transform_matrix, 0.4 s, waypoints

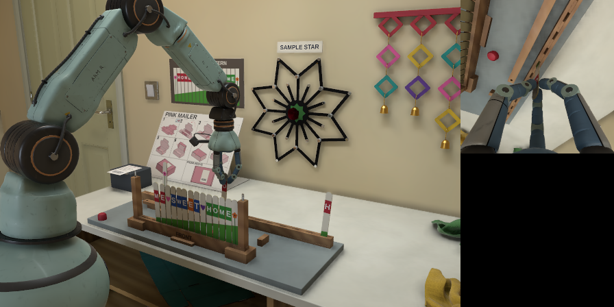R 500 -16 149, 0 0 -100, 99 14 0, 6, tips 0 -10 147, 10 6 147, -10 6 147. Base. Camera -364 -849 522, 71 66 -24, 68 -73 -2
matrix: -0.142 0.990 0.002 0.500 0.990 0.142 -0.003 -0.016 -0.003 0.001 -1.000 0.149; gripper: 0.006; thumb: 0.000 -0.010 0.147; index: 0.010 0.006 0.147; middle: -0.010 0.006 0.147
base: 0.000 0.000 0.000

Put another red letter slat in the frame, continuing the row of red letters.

matrix: -0.142 0.990 0.002 0.501 0.990 0.142 -0.003 -0.017 -0.003 0.001 -1.000 0.158; gripper: 0.000; thumb: 0.000 0.007 0.138; index: -0.011 -0.006 0.133; middle: 0.011 -0.006 0.133
